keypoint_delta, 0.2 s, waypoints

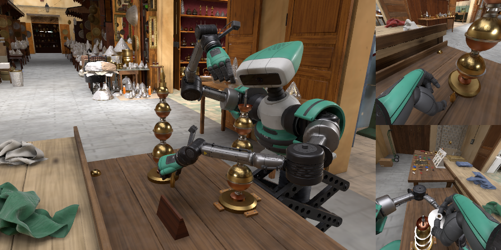R 154 132 927, 45 89 -6, -10 -2 -99, 5, tips 19 33 106, 18 61 108, 6 45 62, -10 43 56, -22 42 51. L -58 488 992, 6 82 57, 100 -1 -9, 21, tips 15 -21 125, 15 -72 125, 6 -43 74, -10 -40 66, -21 -39 60. Base. Camera 578, 1 29 96, 100 -2 0

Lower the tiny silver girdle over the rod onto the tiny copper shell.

R511501500501499495502499504t502511495i502489494m500500500r500500500l501499501 Lt500500500i500501500m499500500r500500499l500500500 B500500500
